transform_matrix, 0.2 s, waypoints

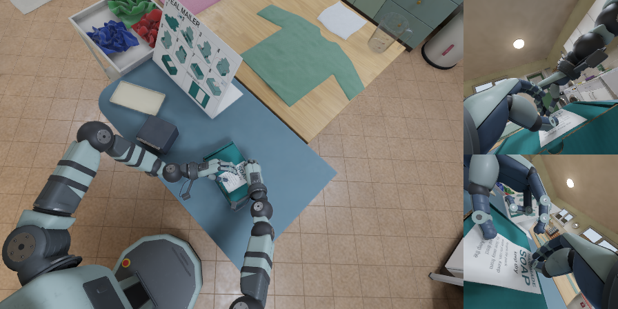R 653 109 945, 26 44 -86, 45 73 51, 1, tips 13 34 103, 18 47 105, 3 47 105, -10 48 102. L 578 117 969, 58 -62 -53, -64 6 -77, 45, tips 13 -10 105, 20 -67 105, 5 -68 105, -8 -34 55. Base. Camera 412 -31 1814, 25 23 -94, 79 -61 6
right matrix: -0.854 0.451 0.259 0.653 0.520 0.733 0.439 0.109 0.008 0.510 -0.860 0.945; gripper: 0.001; thumb: 0.013 0.034 0.103; index: 0.018 0.047 0.105; middle: 0.003 0.047 0.105; ring: -0.010 0.048 0.102
left matrix: -0.509 -0.638 0.578 0.578 -0.780 0.057 -0.623 0.117 0.365 -0.768 -0.527 0.969; gripper: 0.045; thumb: 0.013 -0.010 0.105; index: 0.020 -0.067 0.105; middle: 0.005 -0.068 0.105; ring: -0.008 -0.034 0.055
base: 0.000 0.000 0.000

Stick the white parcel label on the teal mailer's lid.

right matrix: -0.851 0.458 0.257 0.655 0.525 0.738 0.424 0.104 0.004 0.496 -0.868 0.935; gripper: 0.025; thumb: 0.001 0.009 0.105; middle: 0.004 0.047 0.105
left matrix: -0.508 -0.639 0.577 0.580 -0.780 0.058 -0.623 0.116 0.365 -0.767 -0.528 0.957; thumb: 0.013 -0.011 0.105; index: 0.020 -0.068 0.105
